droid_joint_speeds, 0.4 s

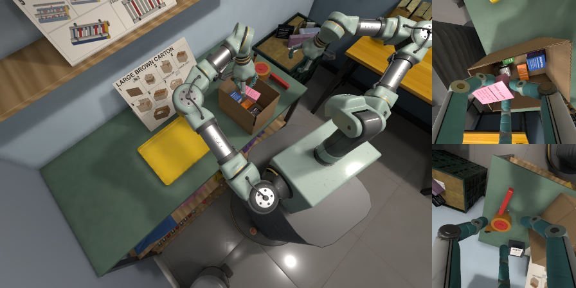R joints 141 67 -124 123 -112 95 114, 441 -344 1049, 35 0 -94, 0 100 0, 65, tips 0 -40 147, 35 20 147, -35 20 146. L joints 111 10 -88 86 -100 118 61, 438 -24 1073, -15 -5 -99, 91 37 -16, 33, tips 0 19 143, 26 -10 145, -25 -9 145. Torso joints 307. Base. Camera 9 359 1782, 36 -18 -91, -54 -84 -5

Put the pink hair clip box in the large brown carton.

[0.00, -0.01, 0.00, 0.00, 0.00, 0.00, 0.01, 0.54, 0.000, 0.000, 0.000, 0.000, 0.000, 0.000, 0.000, 0.000, 0.000, -0.31, -0.17, -0.09, 0.06, -0.13, -0.30, 0.06, 0.87, 0.000, 0.000, 0.000, 0.000, 0.000, 0.000, 0.000, -0.003, 0.001, 0.000, 0.000, 0.000, 0.000]
